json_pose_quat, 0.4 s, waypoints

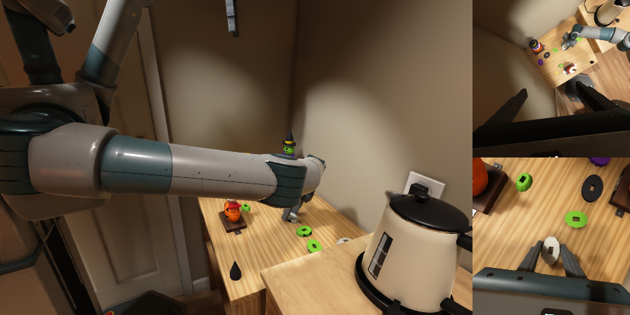R 729 -72 17, -7 30 -95, 97 23 0, 50. L 612 180 713, 6 -3 -100, -48 -88 0, 128. Base. Camera 253 -659 577, 36 85 -38, 92 -40 -3
{"right": {"position": [0.729, -0.072, 0.017], "rotation": [0.123, -0.612, -0.775, -0.095], "gripper": 0.050}, "left": {"position": [0.612, 0.180, 0.713], "rotation": [0.009, 0.968, -0.247, 0.034], "gripper": 0.128}, "base": [0.000, 0.000, 0.000]}

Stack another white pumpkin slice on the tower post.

{"right": {"position": [0.726, -0.070, 0.047], "rotation": [0.120, -0.615, -0.773, -0.098], "gripper": 0.044}}
